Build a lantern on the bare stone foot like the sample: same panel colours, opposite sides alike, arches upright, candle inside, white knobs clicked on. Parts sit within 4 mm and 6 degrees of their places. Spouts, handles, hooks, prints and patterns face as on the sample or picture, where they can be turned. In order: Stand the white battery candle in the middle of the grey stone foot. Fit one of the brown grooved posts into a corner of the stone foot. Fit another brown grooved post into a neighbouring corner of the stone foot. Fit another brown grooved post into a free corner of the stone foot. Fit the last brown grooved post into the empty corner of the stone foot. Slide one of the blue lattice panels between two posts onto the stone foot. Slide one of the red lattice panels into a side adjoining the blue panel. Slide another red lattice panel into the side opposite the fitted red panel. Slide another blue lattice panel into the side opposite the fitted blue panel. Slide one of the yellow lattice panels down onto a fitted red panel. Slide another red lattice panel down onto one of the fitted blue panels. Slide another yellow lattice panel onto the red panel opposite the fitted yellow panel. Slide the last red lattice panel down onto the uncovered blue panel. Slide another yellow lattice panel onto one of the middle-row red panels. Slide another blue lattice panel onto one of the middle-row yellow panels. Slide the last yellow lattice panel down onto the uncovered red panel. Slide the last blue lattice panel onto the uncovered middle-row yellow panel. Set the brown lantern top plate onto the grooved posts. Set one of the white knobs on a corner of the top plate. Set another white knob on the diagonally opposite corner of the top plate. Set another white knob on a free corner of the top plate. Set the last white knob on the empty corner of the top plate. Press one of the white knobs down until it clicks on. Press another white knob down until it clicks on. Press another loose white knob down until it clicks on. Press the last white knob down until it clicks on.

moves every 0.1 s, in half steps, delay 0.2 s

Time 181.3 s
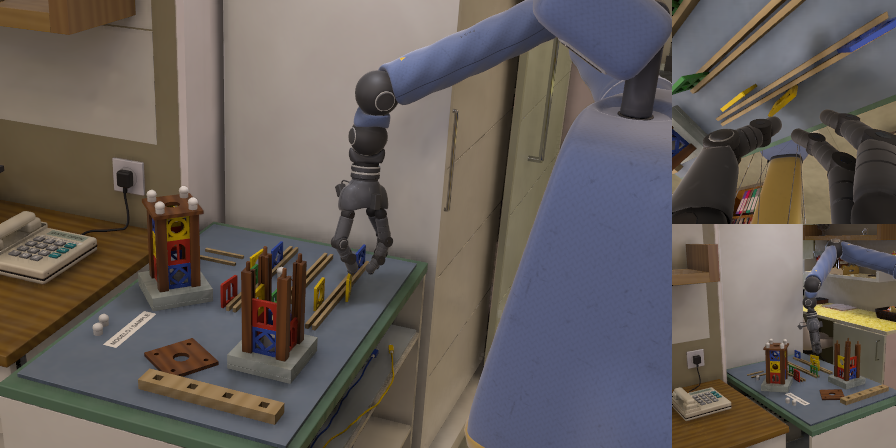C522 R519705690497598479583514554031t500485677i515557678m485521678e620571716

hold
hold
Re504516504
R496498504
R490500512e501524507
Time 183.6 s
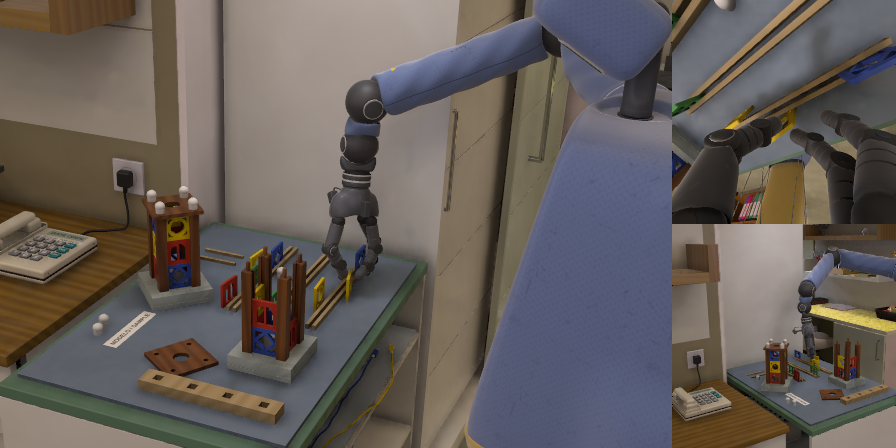C522 R514711696496598479584515552029t500486677i515557678m485519678e618583719

Rm500497499
Rm500496498
Rm500495498
Rt500501499m500494498
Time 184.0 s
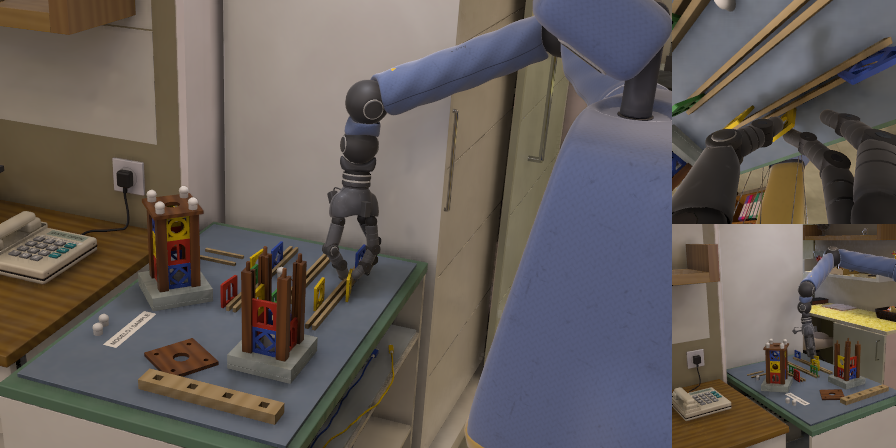C522 R514711696496598479584515552023t500488677i515557678m485510677e618583719

Rt500502499
hold
Rt500504498
hold
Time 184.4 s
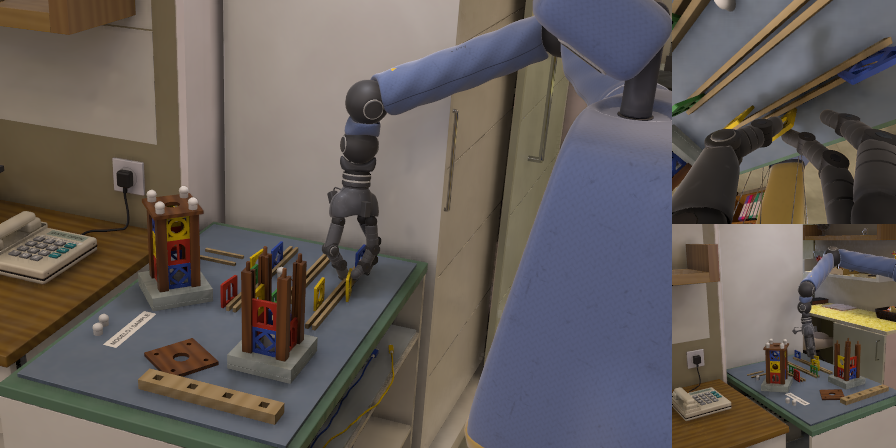C522 R514711696496598479584515552023t500487677i515557678m485507677e618583719

R500494497
R500484497
R500470497
R500444494
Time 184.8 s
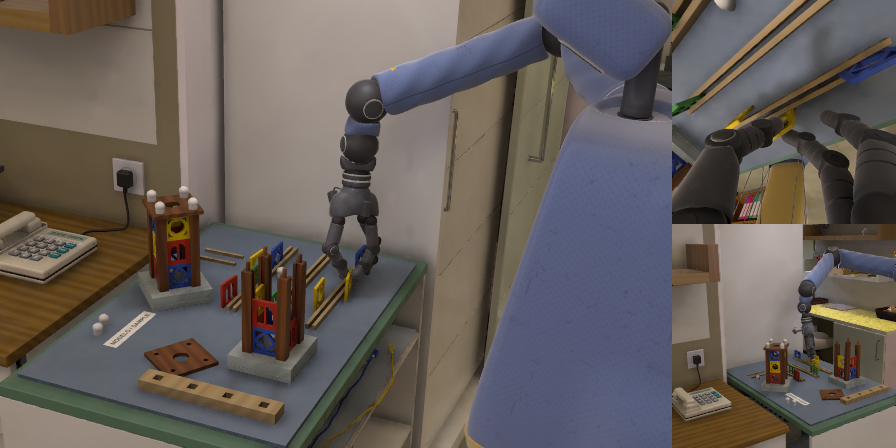C522 R514711696496598479584515552022t500488676i515557678m485508677e618583719

R499422490
R496404481500502500500e507458490
R491398467499502499500
R485400449500504497500
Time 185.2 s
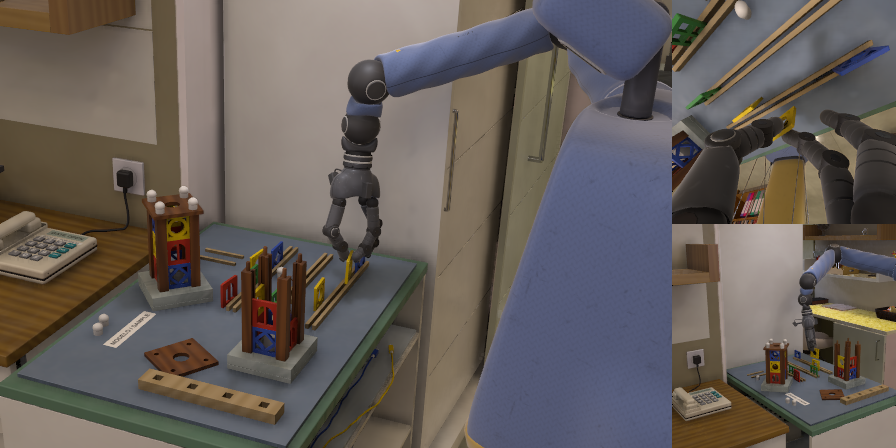C522 R514698695495598479585515551022t500488676i515557678m485508677e621579718

R481408433500506497500
R474418414499506499500
R473432402499506499500e471466489
R470446389500508500500e458466487
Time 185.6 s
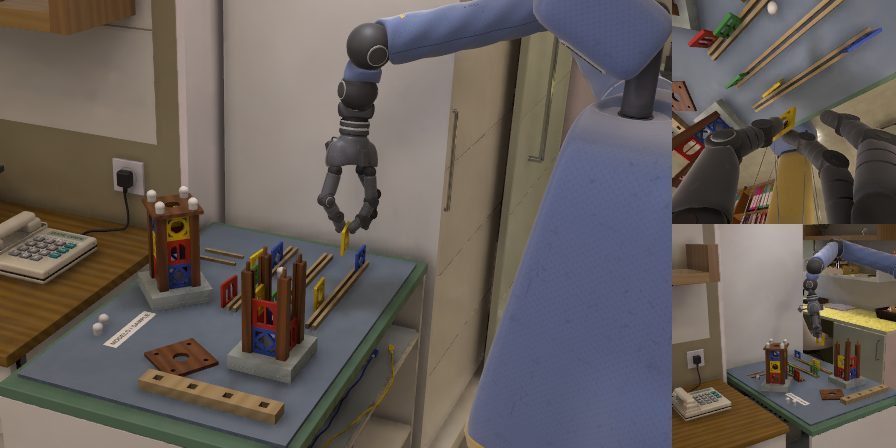C522 R511678684495598480587514548022t500488676i515557678m485508677e620569716

R466456381500510500500e449472487
R466462379499510499500e441478487
R464464377497510500500e438478484
R466462379497510500500e436476481
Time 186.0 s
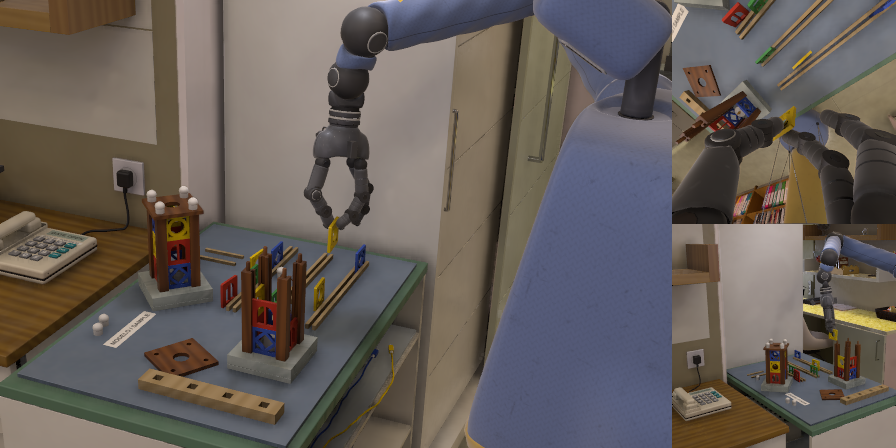C522 R504667660494598481590514542022t500488676i515557678m485508677e611561712

R467464383497508500500e433478478
R471468396497508500500e440482480
R474474414497506500500e450486481
R484480439499504501500
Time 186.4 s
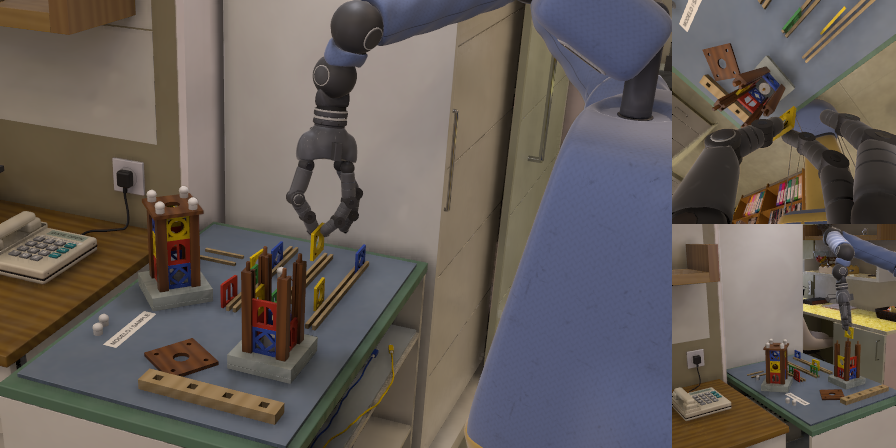C522 R496660636493598481592513536022t500488676i515557678m485508677e596555707

R491490464
R496492481497502500500
hold
hold
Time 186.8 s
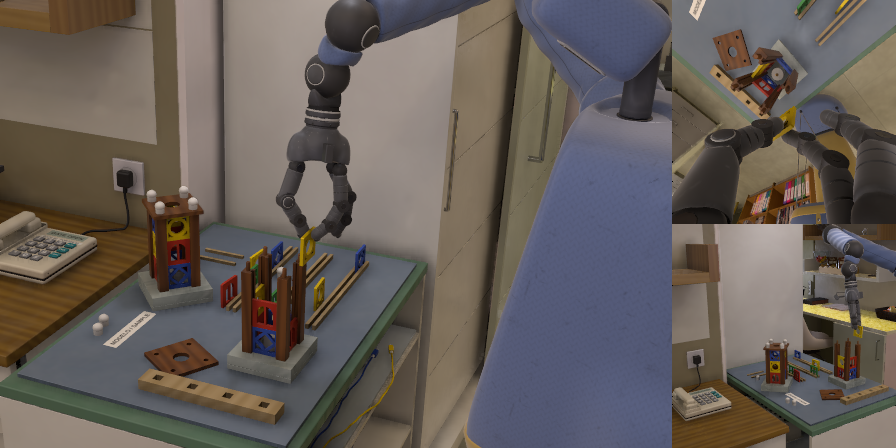C522 R493657625493598481593514533022t500488676i515557678m485508677e587551704

hold
hold
R493496498504500499500
R484494501507500496500
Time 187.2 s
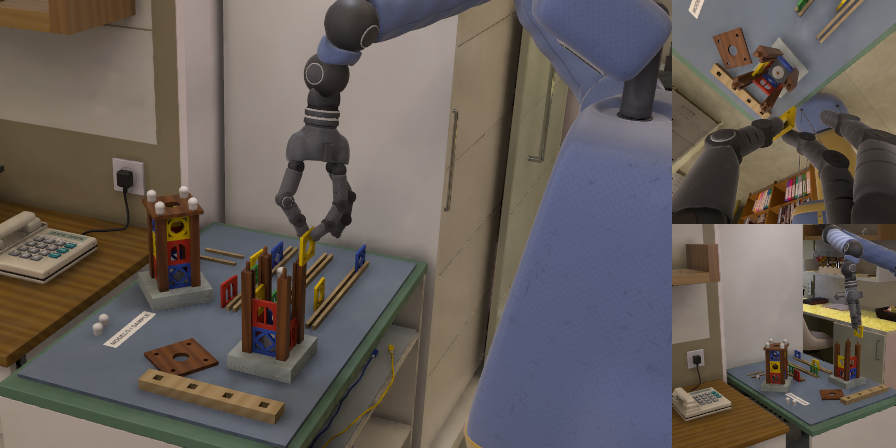C522 R493656625493598480593514533022t500488676i515557678m485508677e587552704

R474494502513500493500
R467496503514500492500
R473508503510500493500
R484520504
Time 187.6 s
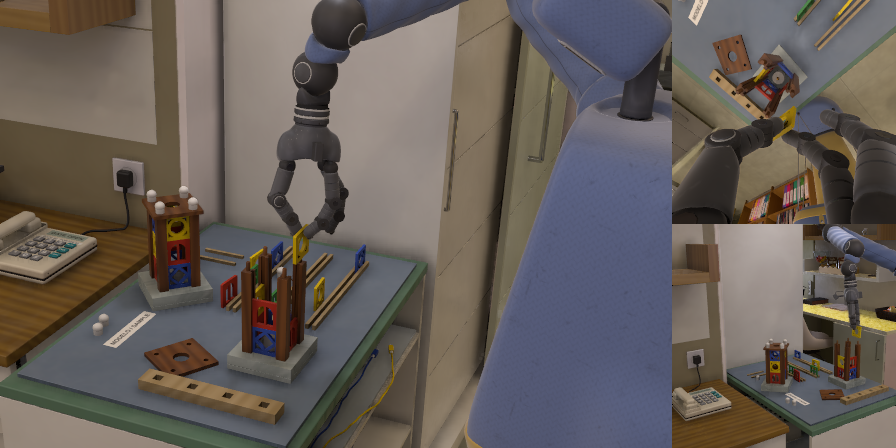C522 R490656625495599484594510533022t500488676i515557678m485508677e581549700

R496524504
R500520503501500501500
R500514497e496506501
R500510494
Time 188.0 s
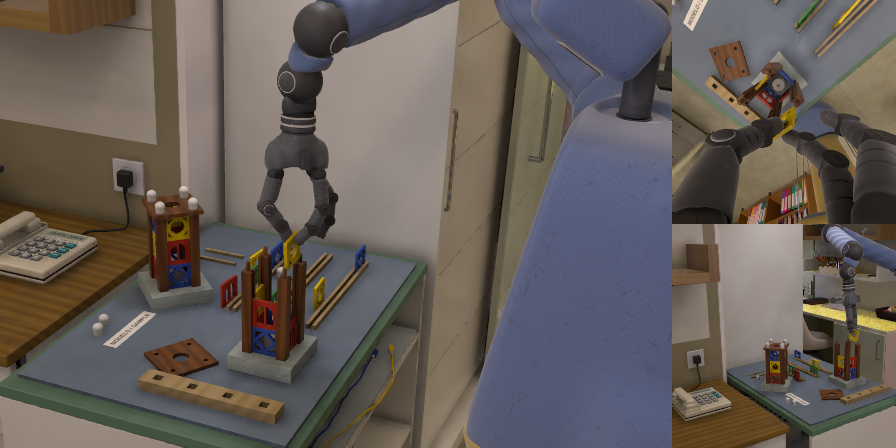C522 R486660627499599489594505534022t500488676i515557678m485508677e574549698

R499506493499500501500
R499504496496500501500
R503504503489500505500
R505508509483500508500
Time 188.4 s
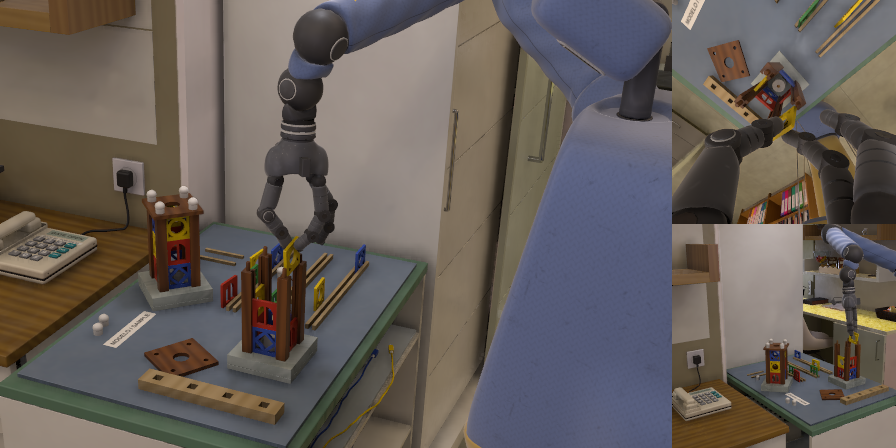C522 R486663627498599488594506534022t500488676i515557678m485508677e573550698

R505506506487500507500
R503500500494500503500
hold
hold
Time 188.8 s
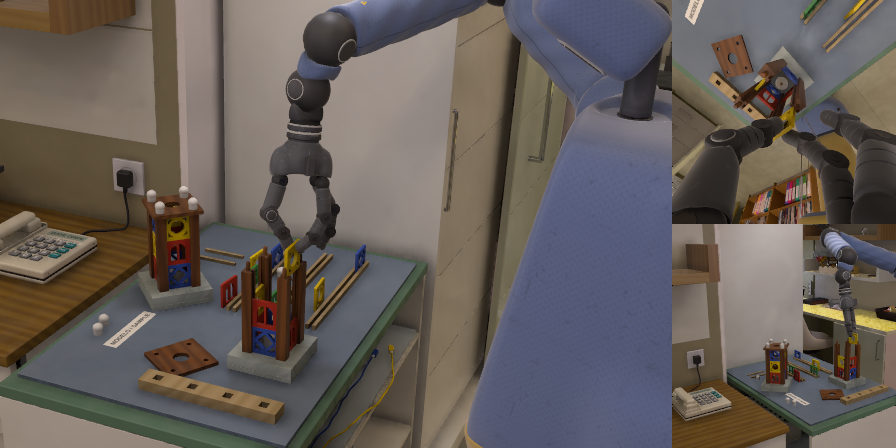C522 R486664628494598480594512533022t500488676i515557678m485508677e580556703

hold
hold
R503500500
hold
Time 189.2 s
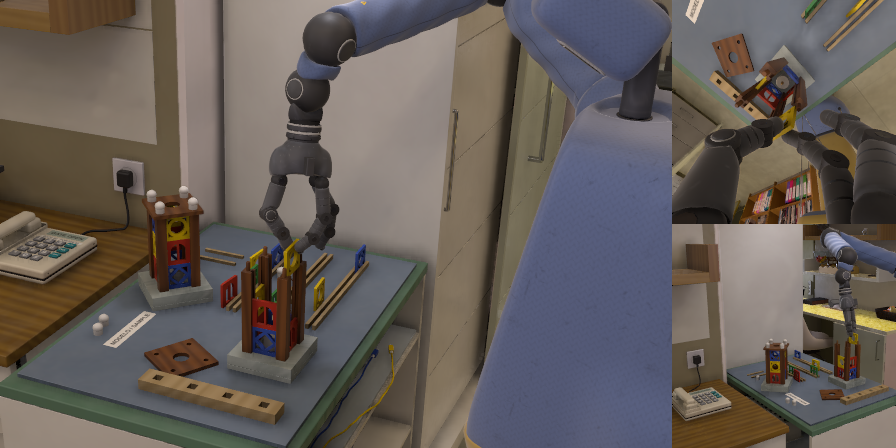C522 R486664628494598479594513533022t500488676i515557678m485508677e581556704

hold
hold
R500502497499500499500
R500508497
R501514499499500499500
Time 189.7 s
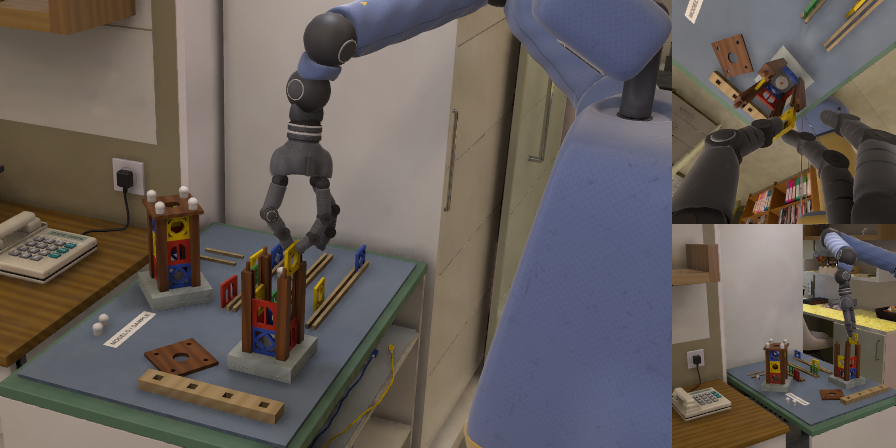C522 R486664628494598479594513533022t500488676i515557678m485508677e581556704

R500520497
R500534497
R499548496503498500500e486524505
R500558497e481528504
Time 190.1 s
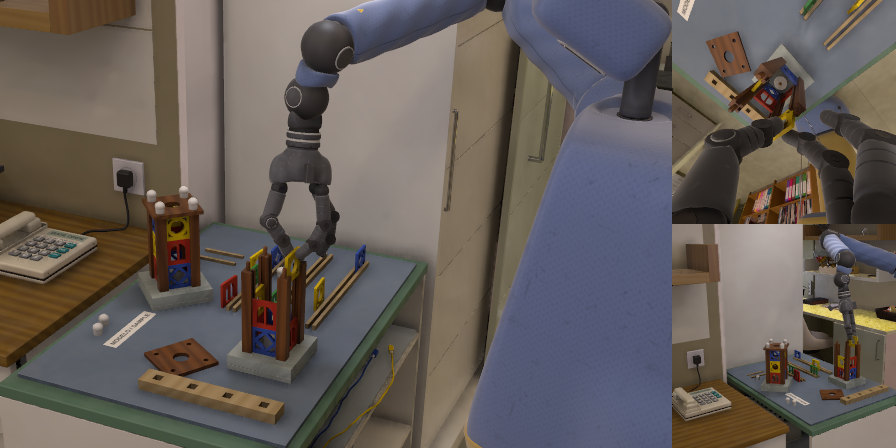C522 R487668628495597478594512533022t500488676i515557678m485508677e580559705

R499562499e484534507
R500560497501500501500
R500554497
R500540497
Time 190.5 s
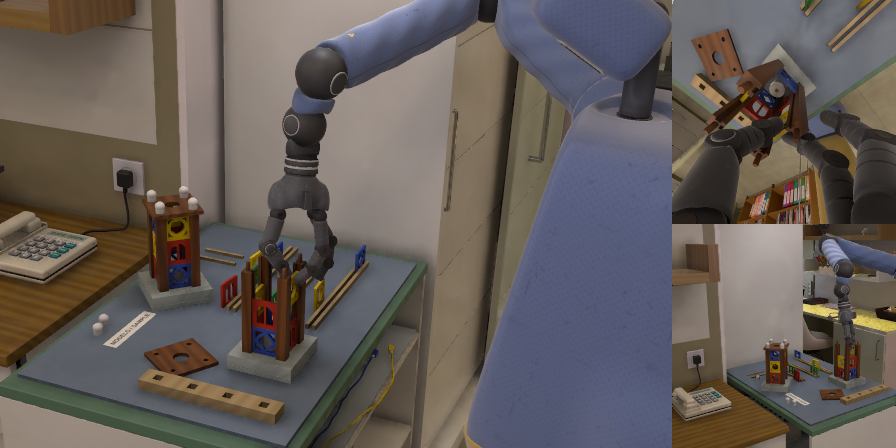C522 R486682628496598479593511534022t500488676i515557678m485508677e576564705

R502524496
R502508496
hold
R500498497
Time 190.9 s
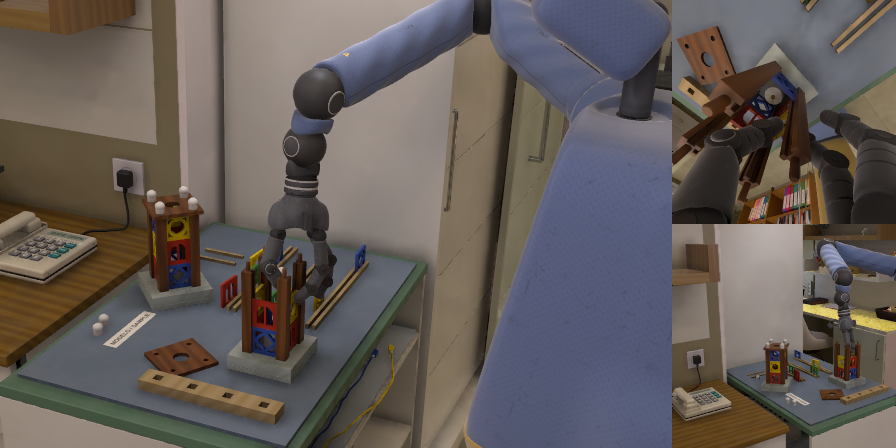C522 R486690628495598479593512534022t500488676i515557678m485508677e574570706

hold
hold
hold
hold
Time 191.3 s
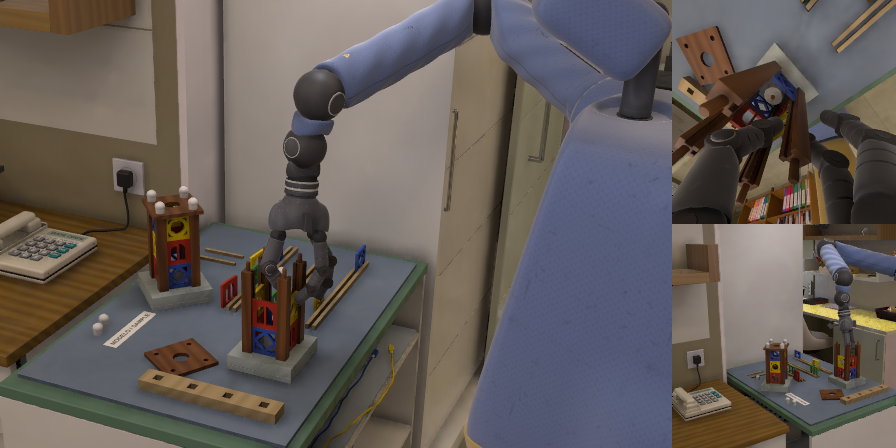C522 R486690628495598479593512534022t500488676i515557678m485508677e574570706

R499496496
hold
hold
hold
Rt500496501m500512501
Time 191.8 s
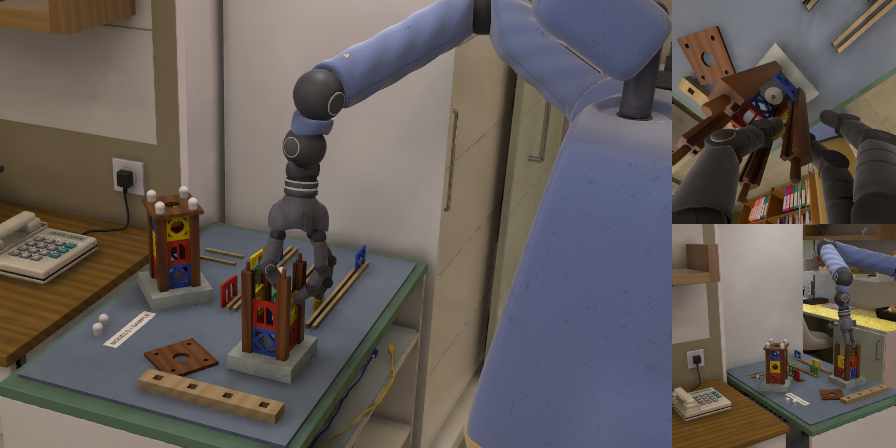C522 R486690628495598479593512534022t500488676i515557678m485508677e574570706

Rt500494502m500510500
Rt500493502m500509499
Rt500498501m500509501
Rt500502499m500505501
Rt500504499m500502501
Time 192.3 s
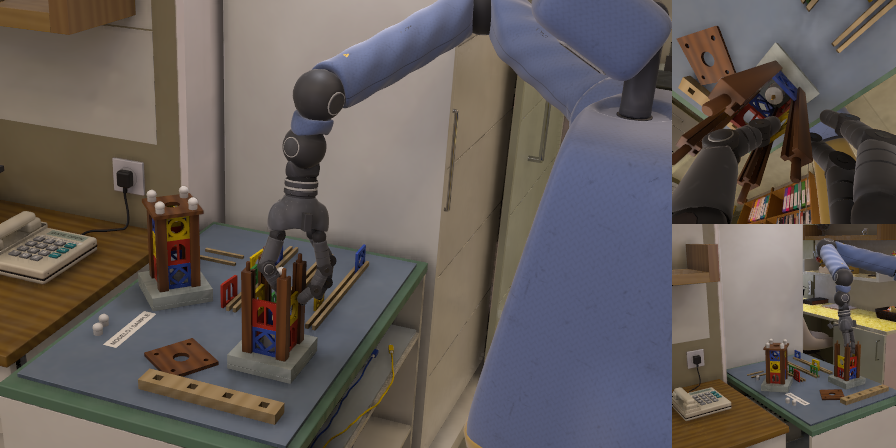C522 R486690628495598479593512534031t500483677i515557678m485517677e574570706

hold
hold
hold
R500494497
R499488499
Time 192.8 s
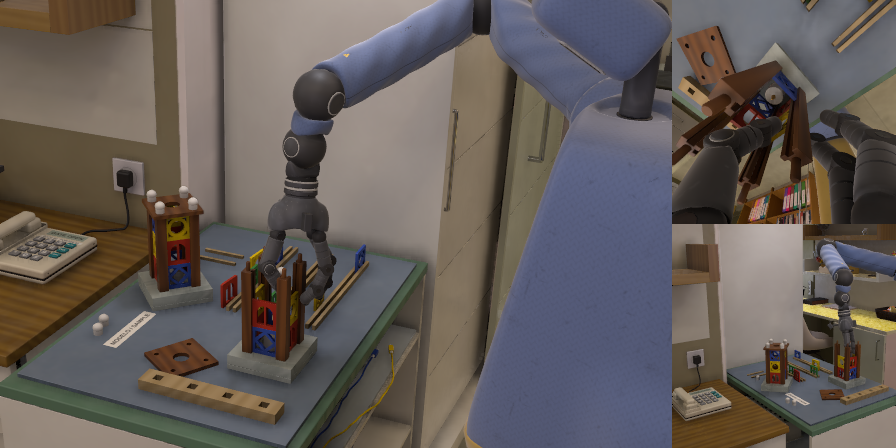C522 R486690628495598479593512534031t500486677i515557678m485521677e574570706

R499480499
R500468497
R502446496e516468496
R500426497
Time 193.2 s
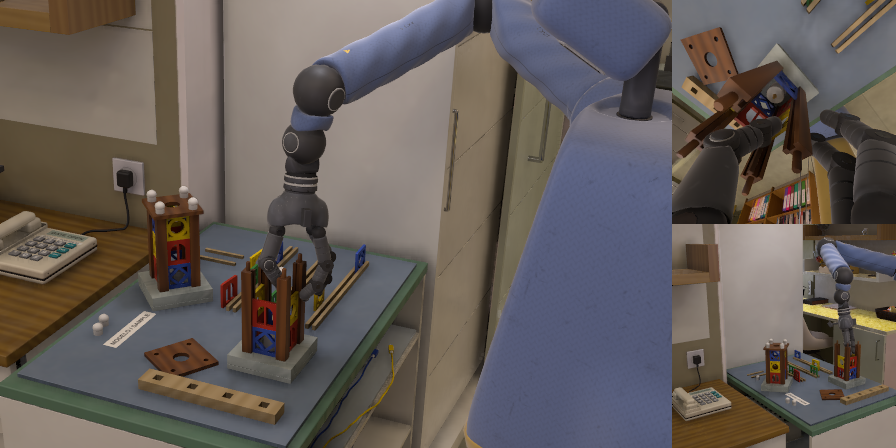C522 R486688628495598479593512534030t500486677i515557678m485521677e574569706

R502410496
R499406501
R485430528500504500500e524468497
R467464558499508501500e521488502
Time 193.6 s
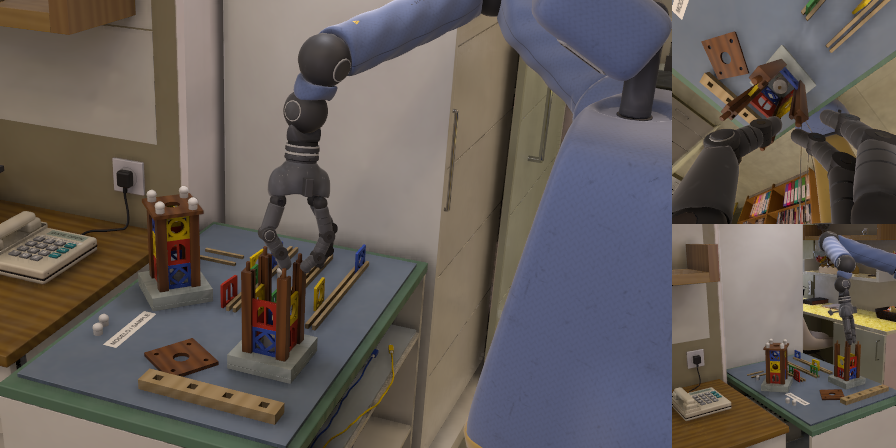C522 R486671628495598479593512534030t500486677i515557678m485521677e578561705

R453500585499510501500
R447524599497512503500
R443534603498514504500
R443534603500516506500e497534511
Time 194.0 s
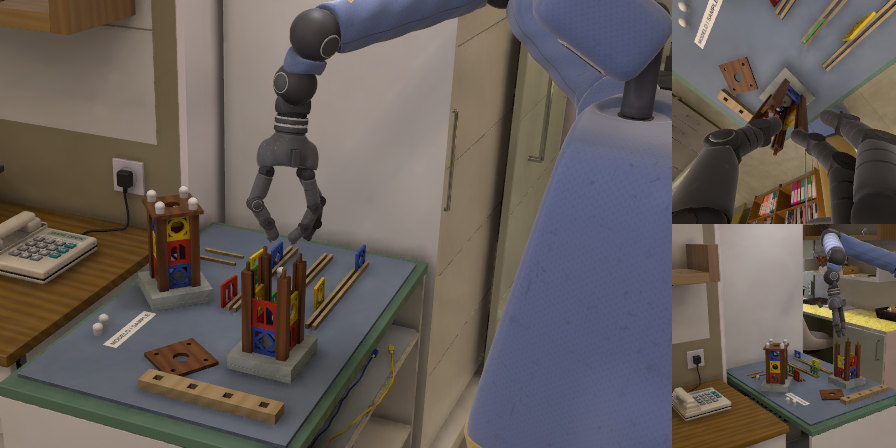C522 R478666642493597478595513528030t500486677i515557678m485521677e582557705

R444534604500516506500e494530508
R446536603498514504500e487532507
R450546596498514504500
R452560586501512504500
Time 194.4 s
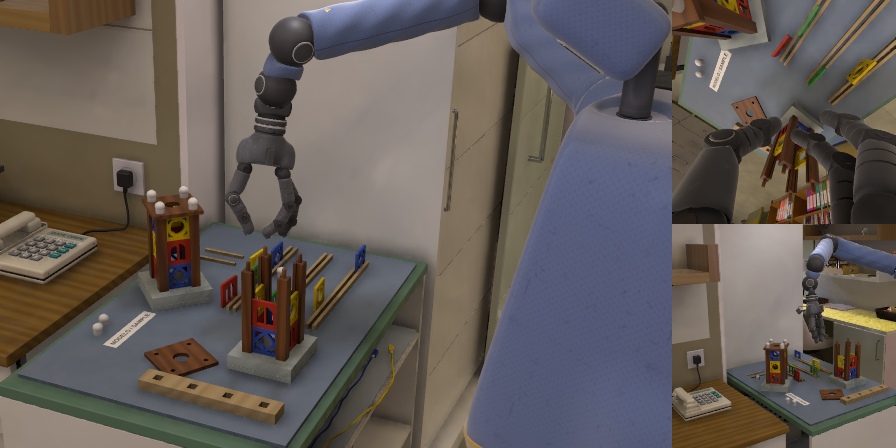C522 R466674665488597477597516517030t500486677i515557678m485521677e581564707

R461576570501510504500
R470588553501508504500
R483588532501506504500
R491578514
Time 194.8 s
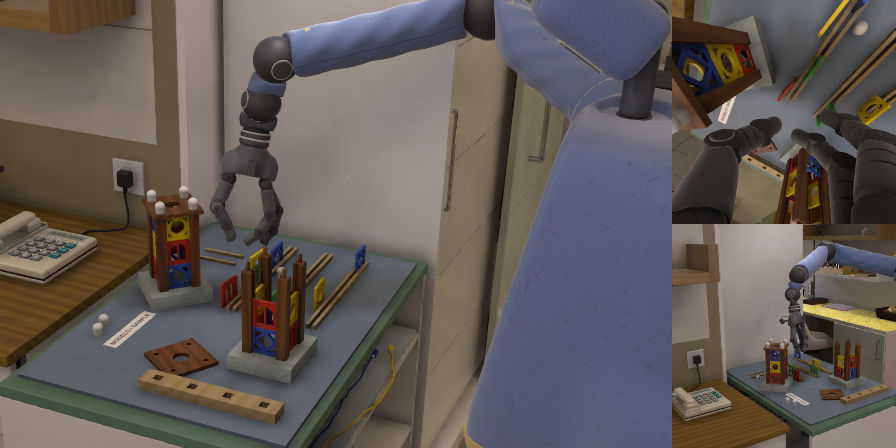C522 R457688683485596476598518510030t500486677i515557678m485521677e577573708

R496556504501502501500e484534501
R499534499
R500514497
hold
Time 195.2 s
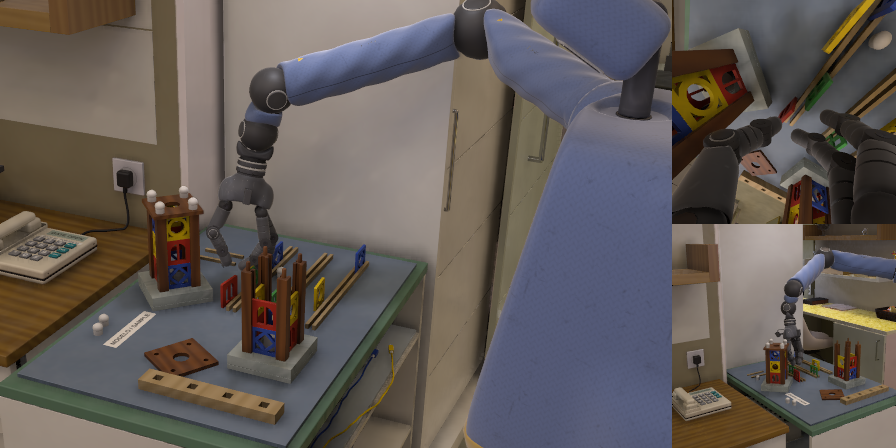C522 R455702686484596477598519508030t500486677i515557678m485521677e573583709

R500498497
hold
hold
hold
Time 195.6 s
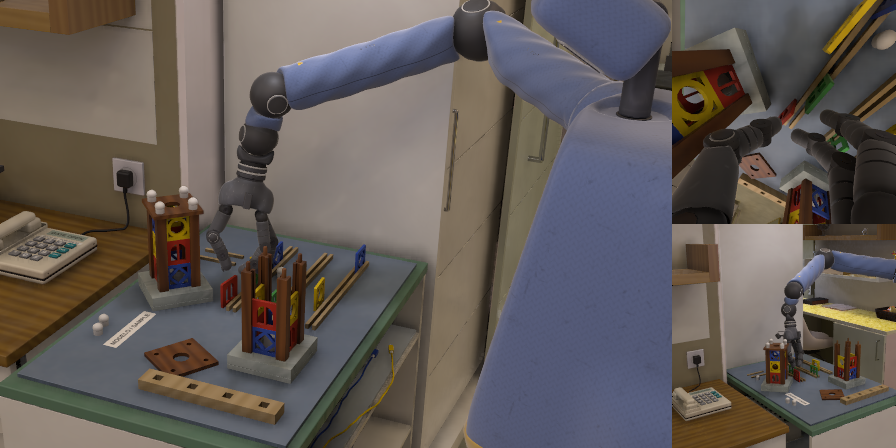C522 R455704686483596477598519507030t500486677i515557678m485521677e573584709

R499502499500502500500
R496510501
R496520498500502500500
R497526497
R503524497
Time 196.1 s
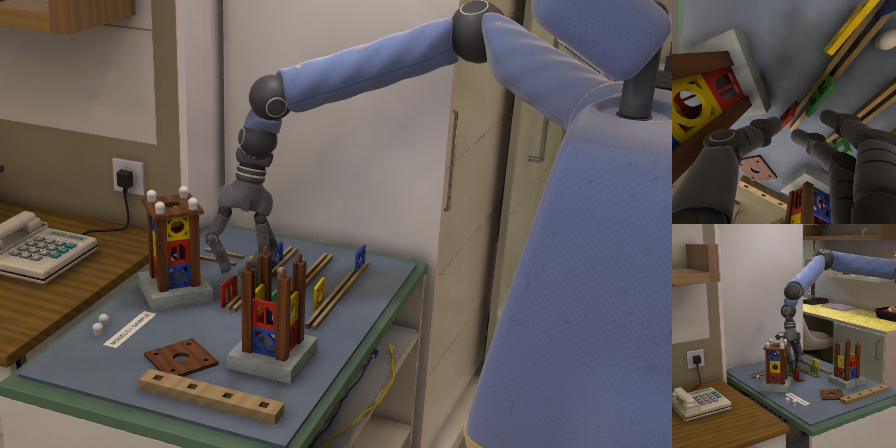C522 R454706687483596477598519507030t500486677i515557678m485521677e573585709

R504514496
R504504496
hold
hold
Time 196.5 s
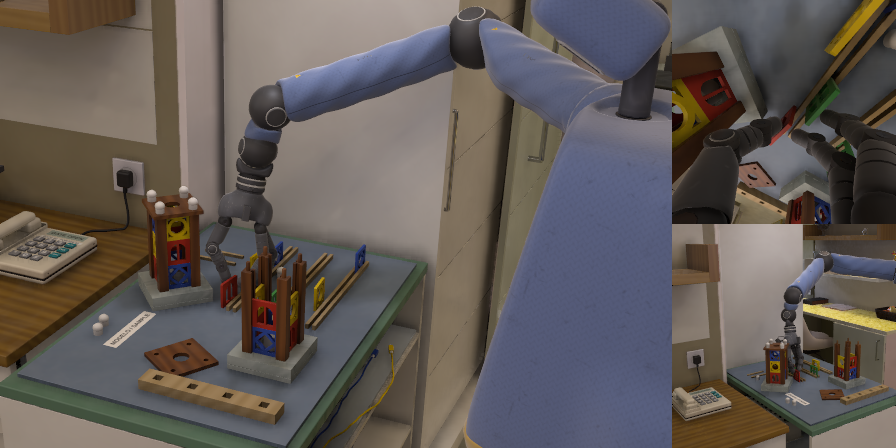C522 R454711686483596477598519506030t500486677i515557678m485521677e572588710

R500498497
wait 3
Rt500502500m500489499
hold
Rm500490499
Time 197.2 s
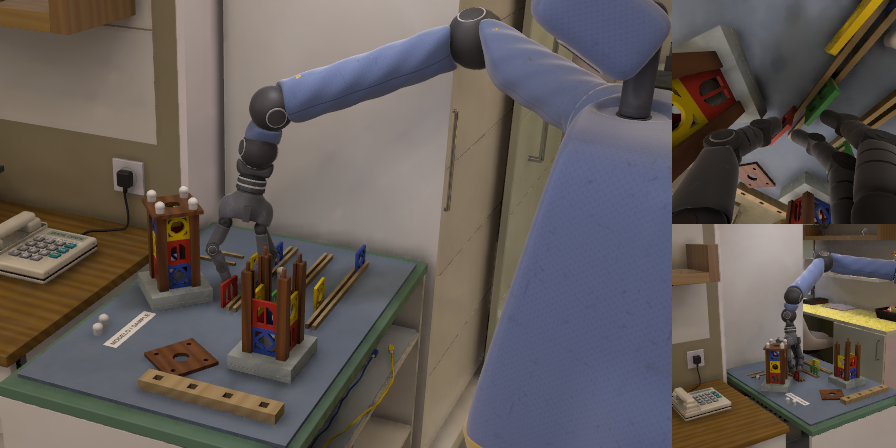C522 R454712686483596477598519506030t500486677i515557678m485521677e572588710

hold
hold
Rm500497500
Rt500501499m500496500
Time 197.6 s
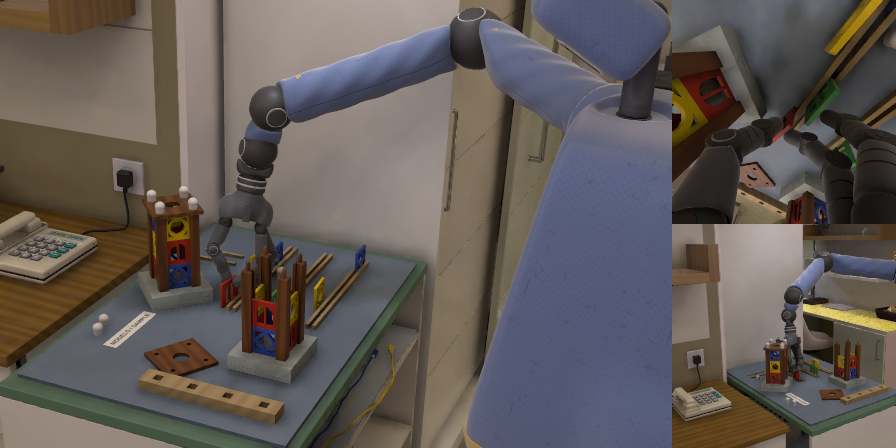C522 R454711686483596477598519506024t500488677i515557678m485510677e572588710

Rt500502499m500495499
Rm500494499
Rt500503499m500495498
hold
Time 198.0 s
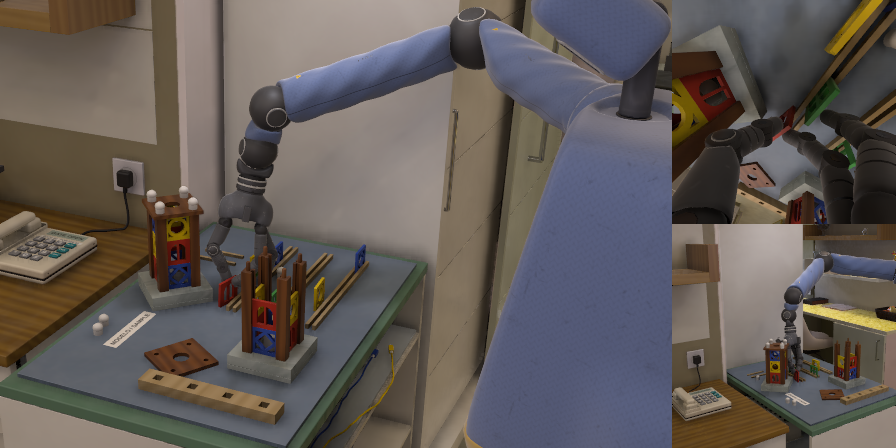C522 R454711686483596477598519506023t500487677i515557678m485508677e572588710

Rt500504499m500497497
Rm500498497
R502486496
R502472496
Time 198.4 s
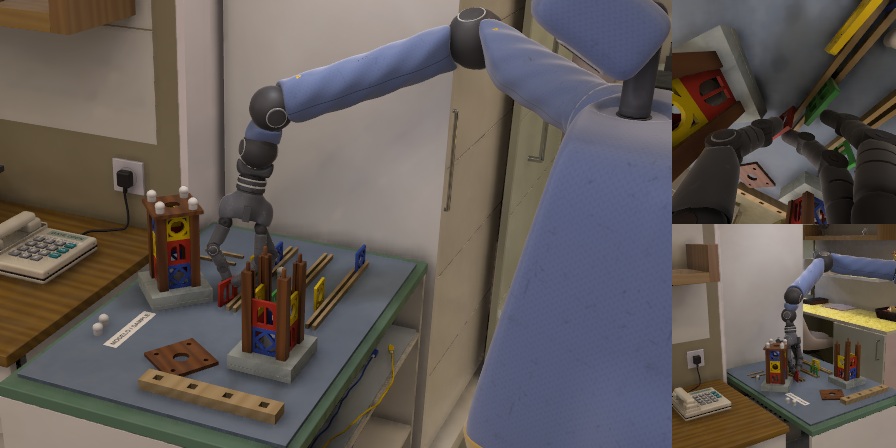C522 R454711686483596477598519506022t500488677i515557678m485507677e572588710

R500450497
R502430496503498500500
R503414492503494500500e506448492
R506402489503492500500
